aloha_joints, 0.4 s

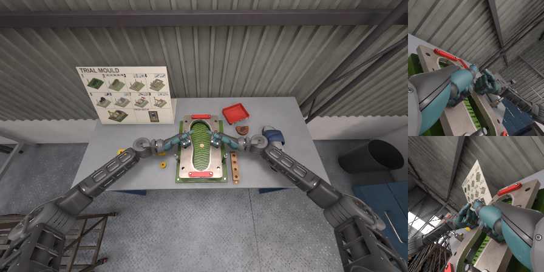R joints 31 42 -56 93 139 -43 -11, 446 -19 99, -52 84 -14, 85 53 -1, 0, tips 54 100 78, 23 47 56, 5 45 55, -12 43 59. L joints 27 46 -53 96 141 -40 -12, 448 46 98, -46 -88 -15, -89 46 1, 0, tips 54 -100 78, 23 -47 57, 5 -45 55, -12 -42 60. Torso joints 341. Base. Head 0 63. Camera 222 0 673, 45 0 -89, 0 -100 0
[0.476, 0.808, -0.931, 1.672, 2.461, -0.707, -0.215, 0.00, 0.054, -0.100, 0.078, 0.023, -0.047, 0.057, 0.005, -0.045, 0.055, -0.012, -0.042, 0.060, 0.540, 0.739, -0.982, 1.624, 2.429, -0.751, -0.193, 0.00, 0.054, 0.100, 0.078, 0.023, 0.047, 0.056, 0.005, 0.045, 0.055, -0.012, 0.043, 0.059, 0.341, 0.000, 0.000, 0.000, -0.002, 1.103]

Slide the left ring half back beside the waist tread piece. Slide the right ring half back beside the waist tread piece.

[0.475, 0.834, -0.924, 1.683, 2.449, -0.682, -0.214, 0.00, 0.053, -0.100, 0.078, 0.024, -0.050, 0.055, 0.005, -0.048, 0.052, -0.012, -0.043, 0.056, 0.542, 0.768, -0.976, 1.638, 2.415, -0.723, -0.188, 0.00, 0.054, 0.100, 0.078, 0.023, 0.051, 0.054, 0.005, 0.047, 0.052, -0.012, 0.044, 0.054, 0.342, 0.000, 0.000, 0.000, -0.003, 1.102]
